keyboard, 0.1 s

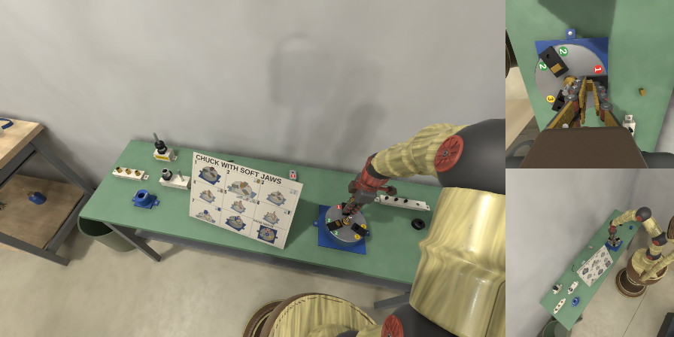R 377 813 400, 0 100 0, 20 0 98, 11. Base. Camera 922, 0 81 59, 100 0 0

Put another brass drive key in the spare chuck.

> f2 x11
